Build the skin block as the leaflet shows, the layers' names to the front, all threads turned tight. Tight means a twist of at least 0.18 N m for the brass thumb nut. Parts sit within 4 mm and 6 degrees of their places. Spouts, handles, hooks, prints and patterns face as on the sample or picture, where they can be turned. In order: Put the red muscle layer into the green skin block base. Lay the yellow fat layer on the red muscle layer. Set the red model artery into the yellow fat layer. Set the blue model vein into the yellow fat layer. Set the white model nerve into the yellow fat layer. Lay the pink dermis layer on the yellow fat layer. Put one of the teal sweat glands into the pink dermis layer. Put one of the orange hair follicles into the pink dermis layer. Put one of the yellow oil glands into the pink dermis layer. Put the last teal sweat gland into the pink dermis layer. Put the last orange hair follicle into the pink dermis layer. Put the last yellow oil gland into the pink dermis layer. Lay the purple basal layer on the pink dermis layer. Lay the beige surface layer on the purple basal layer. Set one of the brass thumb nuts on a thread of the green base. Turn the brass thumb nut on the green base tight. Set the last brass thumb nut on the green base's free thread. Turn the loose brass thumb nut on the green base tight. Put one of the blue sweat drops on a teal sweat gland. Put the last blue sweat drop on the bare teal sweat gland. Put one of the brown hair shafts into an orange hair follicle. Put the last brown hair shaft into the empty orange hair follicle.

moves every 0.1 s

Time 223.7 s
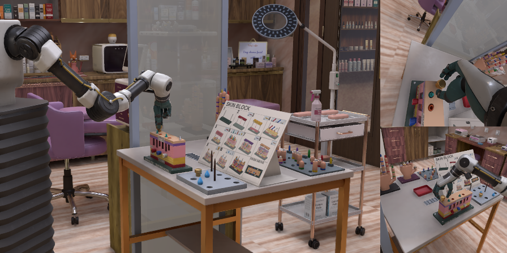C511 R466609814500600500486500599034t515522624i523571625m506572625r490540566l479539560e416575732

R499498499500451501500t500505500i500496500m500496500
R499498500501458501500
R498498500501468500500t500505500m500496500
R498497499500482500500t500504500i500496500m500496500
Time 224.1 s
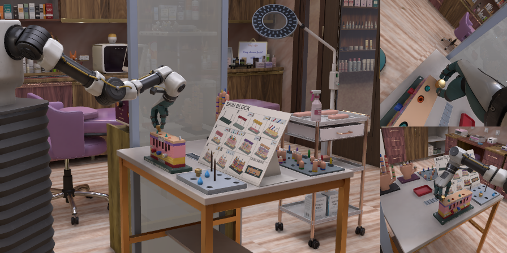C511 R466609814500600500438500578025t515527625i523567625m506567625r490540566l479539560e421563746

Rt499500500m500496500
Ri500496500m500496500
R498498499500503499500i500496500m500496500
R499499499500513499500t500506499i500499500m500499500
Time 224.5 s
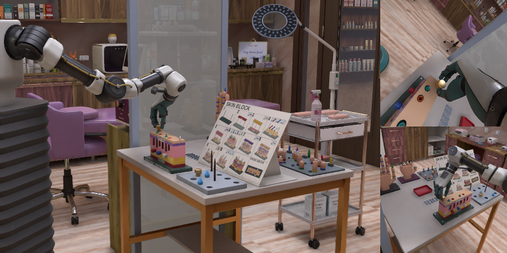C511 R466609814500600500438500579023t515526625i524563625m506564625r490540566l479539560e421561748

R499500499500524500500t501514497i499496499m500496498r500500498l500500498
R499499499500537500500t502521494i499493498m500493497r500500497
R498499499500546500500i499491497m500492496l501500497
R498499500500551500500t503520494i498489496m500490496r500500497
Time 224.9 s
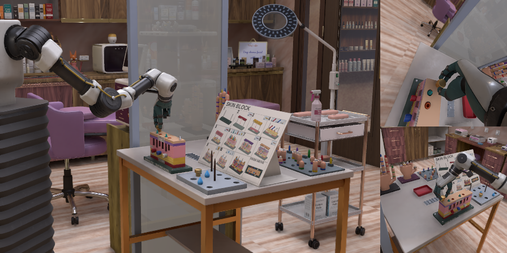C511 R466609813500600499477501597019t514530624i524564625m506564625r490540563l479539557e418572735

R498499500500553500500r500500497l501501497
R499498500500554500500t504519494i498490497r500500497
R499498500500557499500r500500497l500500498
R499498500500559499500r500500497l500500498
